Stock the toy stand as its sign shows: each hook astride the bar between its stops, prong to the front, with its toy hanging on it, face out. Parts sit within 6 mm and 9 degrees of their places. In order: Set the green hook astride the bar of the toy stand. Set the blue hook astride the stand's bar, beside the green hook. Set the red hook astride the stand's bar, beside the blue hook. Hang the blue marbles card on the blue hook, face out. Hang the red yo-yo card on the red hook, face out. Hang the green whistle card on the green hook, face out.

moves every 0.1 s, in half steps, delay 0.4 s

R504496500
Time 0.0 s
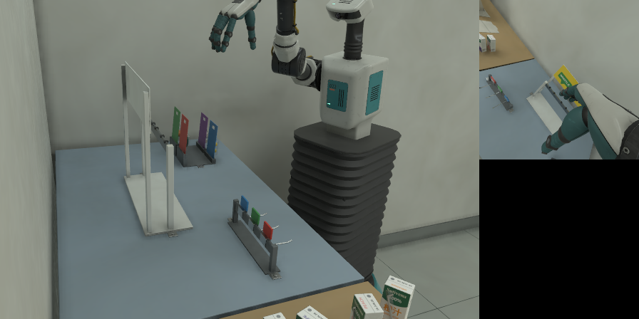C521 R501533542500600500427500431096t515488623i521606624m504606625r487607622l472604602e544548597

hold
Ri501500500r500489501l500498501
Ri502500500m501500500r500458494l502476507
Rm502500500r502437467l506446496
Rm502500500r503451448l507440468
Ri501500500l505463455
Rl501490466
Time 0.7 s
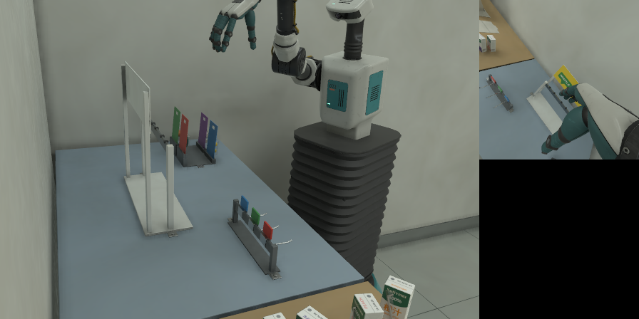C521 R501533542500600500427500431096t515488623i522605624m504606625r487598623l472602604e544548597

hold
Rr500500498l500502495
Rr500501496l501501497 B501503503
Rr500501496 B504512511
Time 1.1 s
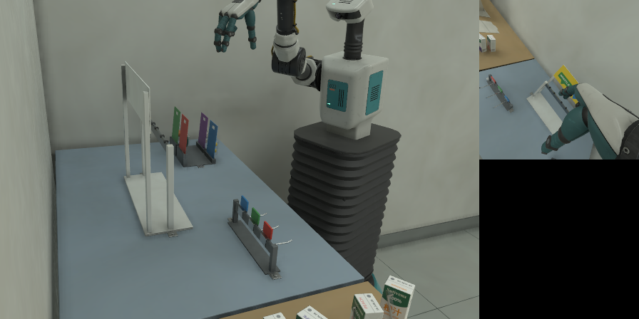C521 R501533542500600500427500431096t515488623i523605624m506606625r490539572l479537569e544548597

Rr500500498l500500499 B508525521
Rr500500499 B512537532
R512500486 B515547540
B518555547
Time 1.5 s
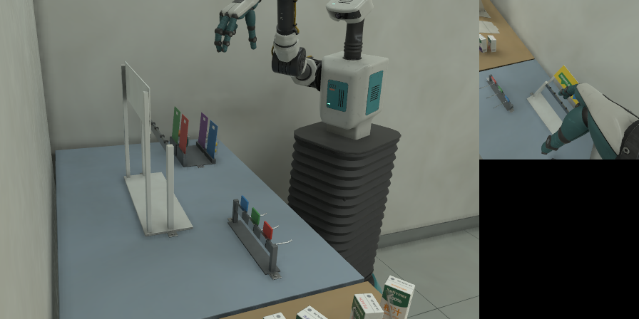C521 R502533541500600500428500431096t515488623i524605624m506606625r490540568l479539560e545548597

B519560551
B519561553
B518561553
B517557550
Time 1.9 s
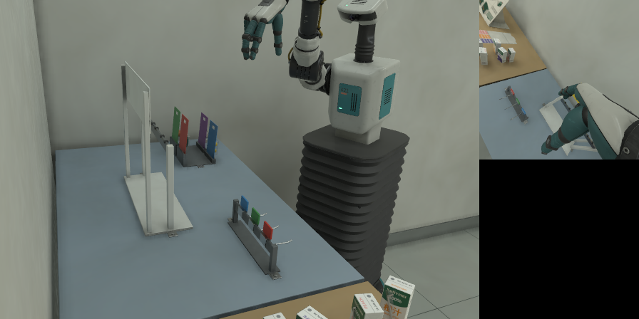C521 R521533514500600500435500424096t515488623i524605624m506606625r490540566l479539560e556547578

B515552545
B513543537
B510532528
B507520518
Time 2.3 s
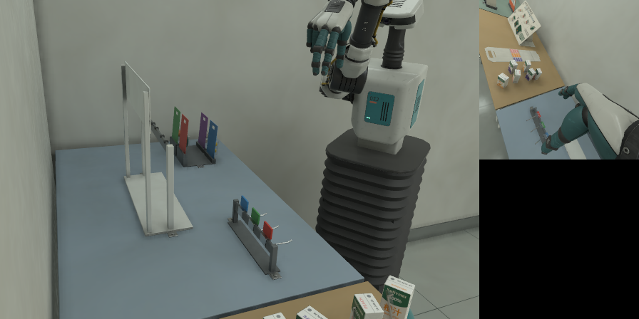C521 R556533477500600500448500415096t515488623i524605624m506606625r490540566l479539560e580548546

B503508508
hold
hold
hold
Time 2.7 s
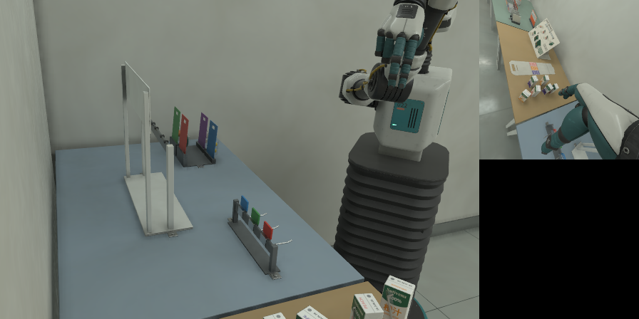C521 R583533456500600501457500410096t515488623i524605624m506606625r490540566l479539560e601548525

hold
hold
hold
hold
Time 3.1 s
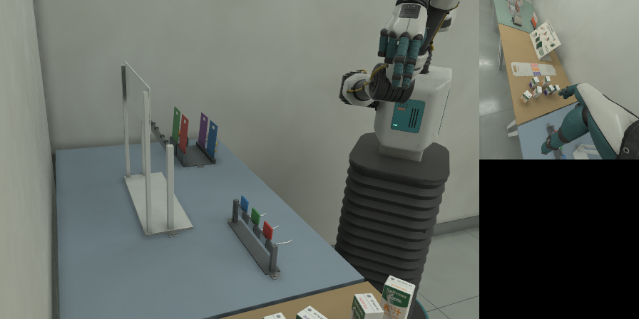C521 R582533456500600500457500409096t515488623i524605624m506606625r490540566l479539560e603548523

hold
R494502502t500505501i500493501m500494500
R486510498500504500500t500512501i500485501m500488500
R470524496498506500500t500513501i500486501m500488500
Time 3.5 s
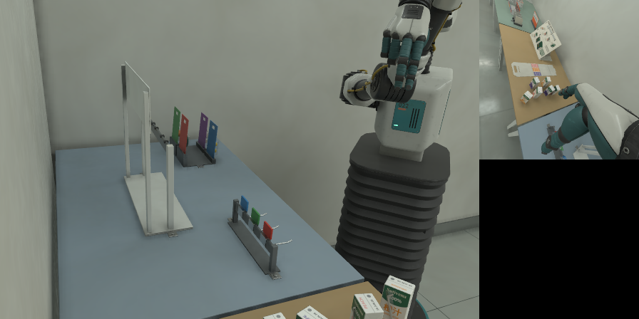C521 R583533455500600500458500409096t515488623i524605624m506606625r490540566l479539560e603548523

R456538493498510502500t500513500i500489500m500488500
R438554495496514502500t500512500i500489500m500488500
R426566495496516502500t500513500i500490500m500488500
R418574499496518502500t500512500i500489500m500488500
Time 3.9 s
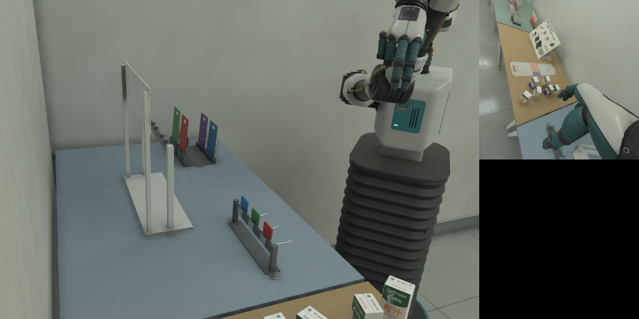C521 R581534455500600500456500410084t515497624i524594626m506597625r490540566l479539560e602549523

R418578505496518502500t500511500i500488500m500488500
R422580513496520504500t500510500i500487500m500488500
R428582521498522504500t500509500i500494500m500488500
R436584529498522502500t500509500i500494500m500495500
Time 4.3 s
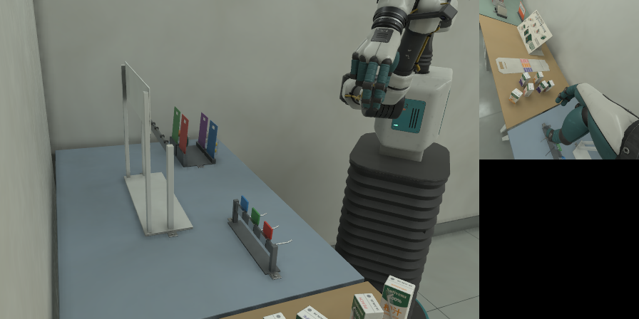C521 R568546453499600498448498414054t515512624i524580626m506582625r490540566l479539560e598559521

R438586537498522502500t500503500m500495500
R439588541498522504500t500504500
R441588543500524504500t500503499i500497499m500497499
R445588543500524502500t501508498i499495498m500496498r500500498l500500498
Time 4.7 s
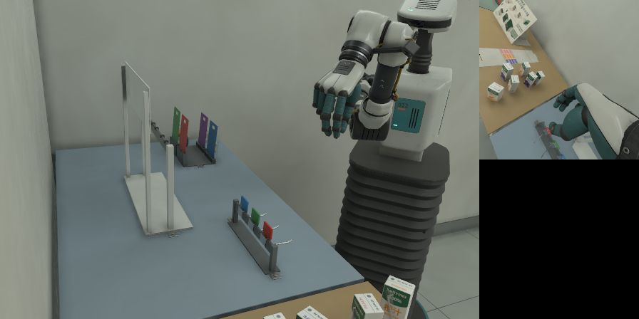C521 R552563456497600495437495423028t515525625i524568626m506567626r490540566l479539560e592575521

R445586543500524504500t500501500i500500499m501500500r499500500l501500500
R445588543498524504500i500502501m500501501r500500501
R445588543498524504500r500500501l500500501
R447590545498522504500
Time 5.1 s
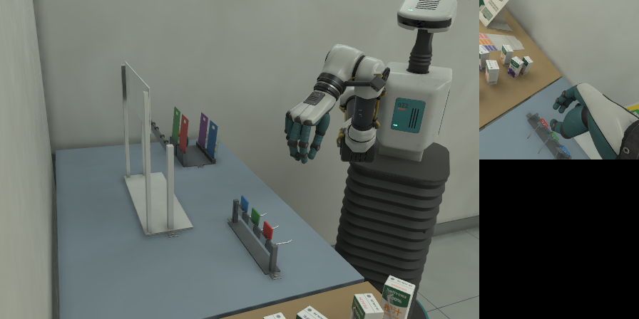C521 R539581464495600495425493434018t515530624i524563625m506563625r490540566l479539560e589592525

R449590543500522504500
R456582537500520504500
R464572530498518504500
R474554520498514504500
